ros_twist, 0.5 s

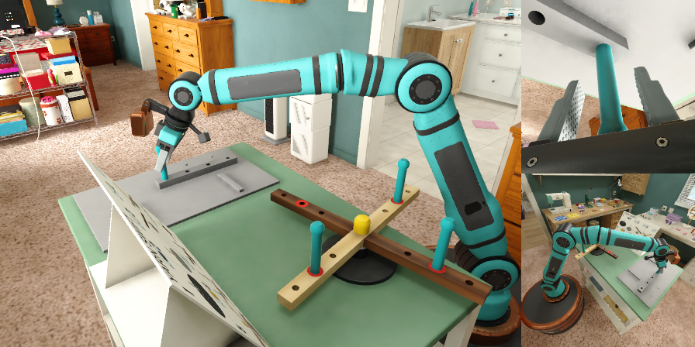R 609 -740 83, 26 -35 -90, 80 60 0, 51. Camera 1105 103 555, -63 -60 -48, -68 73 -3

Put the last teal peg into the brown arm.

twist: {linear: {x: -0.001, y: -0.001, z: -0.001}, angular: {x: 0.00, y: 0.00, z: 0.00}}
gripper: {position: 0.000}
